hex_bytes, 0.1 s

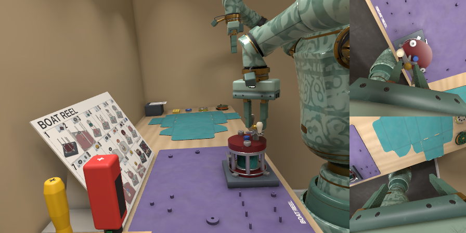R 276 -12 1112, 0 100 0, 19 0 98, 110. L 206 194 613, -1 100 0, -77 -1 64, 30. Base. Camera 358, -2 24 97, 100 10 0

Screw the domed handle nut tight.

800800800800800800000800800800800800800EAC800800800
